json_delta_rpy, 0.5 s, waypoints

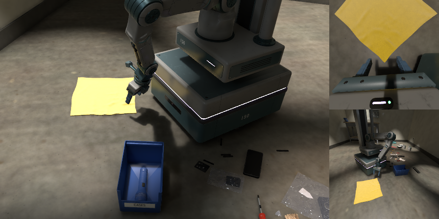R 375 -139 96, 14 -34 -93, -91 -41 1, 72. Camera 887 943 1000, -41 -65 -63, -86 51 3

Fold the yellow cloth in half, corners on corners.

{"arm": {"position": {"x": 4.8, "y": -12.1, "z": -49.7}, "rotation": {"roll": 0.2, "pitch": 0.0, "yaw": 0.9}, "grip": 0.42}}
